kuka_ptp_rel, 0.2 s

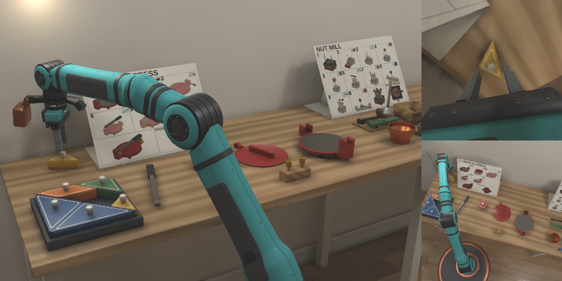R joints -71 28 64 0 88 -37, 351 821 946, 0 0 -100, -95 -30 0, 46. Base. Camera -957 -107 1593, 88 29 -39, 30 -95 -2

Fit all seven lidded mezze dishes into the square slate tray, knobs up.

PTP_REL {A1 0.01, A2 -0.01, A3 0.57, A4 0.00, A5 -0.56, A6 -0.01}
